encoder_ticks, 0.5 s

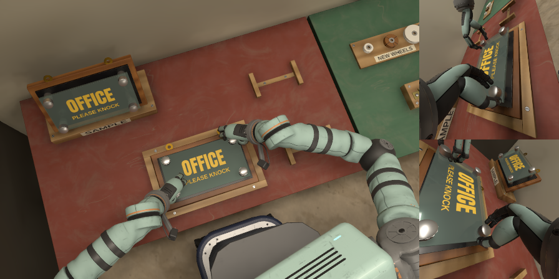R joints 47 33 -44 113 68 -88 43, 456 -23 61, 0 0 -100, 64 77 0, 33, tips 12 16 104, 18 62 105, 4 62 105. L joints 31 71 -42 137 69 -63 37, 365 176 62, 0 1 -100, -64 77 0, 33, tips 13 -16 104, 18 -62 105, 3 -62 105. Torso joints 219. Base. Camera 235 139 1163, 21 -9 -97, -32 -95 2
2578,2418,1551,3332,2818,1048,2534,33,12,16,104,18,62,105,4,62,105,2399,2861,1573,3611,2831,1328,2473,33,13,-16,104,18,-62,105,3,-62,105,219,0,0,2048

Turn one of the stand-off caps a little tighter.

2578,2418,1551,3333,2818,1048,2534,16,12,25,104,19,57,105,4,52,105,2388,2868,1577,3615,2829,1342,2467,14,13,-25,104,18,-54,105,3,-50,106,219,0,0,2048
